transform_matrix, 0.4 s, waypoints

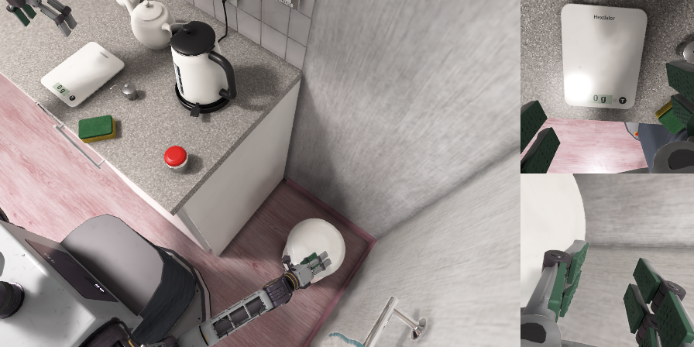R 609 -482 484, 88 -27 -38, 23 -45 86, 50. L 533 455 1120, 0 0 -100, 34 -94 0, 112. Camera 304 -419 1765, 32 24 -92, 61 -79 1
right matrix: 0.409 0.234 0.882 0.609 0.849 -0.453 -0.273 -0.482 0.335 0.860 -0.384 0.484; gripper: 0.050
left matrix: 0.940 0.342 0.000 0.533 0.342 -0.940 0.000 0.455 -0.001 0.000 -1.000 1.120; gripper: 0.112

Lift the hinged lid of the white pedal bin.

right matrix: 0.186 0.563 0.805 0.479 0.983 -0.102 -0.156 -0.411 -0.005 0.820 -0.572 0.408
left matrix: 0.940 0.342 0.000 0.532 0.342 -0.940 0.000 0.455 0.000 0.000 -1.000 1.120
